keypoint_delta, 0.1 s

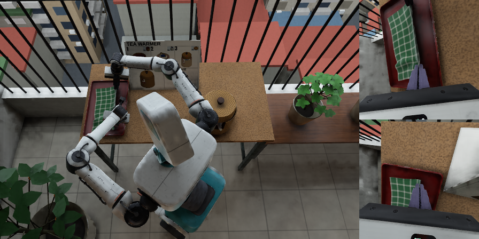R -390 1299 838, -24 97 -1, 97 24 2, 2. L -383 1298 606, -36 90 24, 93 37 2, 2. Base. Camera 1335, 0 90 43, 100 1 0

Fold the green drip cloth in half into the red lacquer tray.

R503504501503502502512503502 L502505498502500499510504500 B500500500
